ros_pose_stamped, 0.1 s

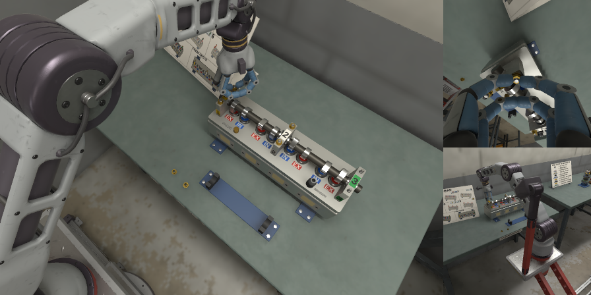R 921 12 1059, -9 -17 -98, 86 -51 1, 7, tips 21 -12 130, 18 11 130, -18 4 129, -18 -5 129. Base. Camera 559 -249 1639, 32 28 -91, 65 -76 -1
pose: {position: {x: 0.9209, y: 0.0117, z: 1.0588}, orientation: {x: 0.865, y: 0.492, z: -0.082, w: 0.050}}
gripper: {position: 0.0070}
thumb: {thumb_x: 0.0211, thumb_y: -0.0123, thumb_z: 0.1305}
index: {index_x: 0.0184, index_y: 0.0107, index_z: 0.1301}
middle: {middle_x: -0.0184, middle_y: 0.0045, middle_z: 0.1292}
ring: {ring_x: -0.0184, ring_y: -0.0054, ring_z: 0.1290}
base: {forward: 0.0000, left: 0.0000, turn_left: 0.000}

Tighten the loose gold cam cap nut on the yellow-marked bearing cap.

pose: {position: {x: 0.9139, y: 0.0197, z: 1.0568}, orientation: {x: 0.963, y: 0.252, z: -0.096, w: 0.025}}
gripper: {position: 0.0000}
thumb: {thumb_x: 0.0190, thumb_y: 0.0108, thumb_z: 0.1125}
index: {index_x: 0.0184, index_y: -0.0207, index_z: 0.1009}
middle: {middle_x: -0.0184, middle_y: -0.0253, middle_z: 0.1011}
ring: {ring_x: -0.0184, ring_y: 0.0236, ring_z: 0.1020}
base: {forward: 0.0000, left: 0.0001, turn_left: 0.000}
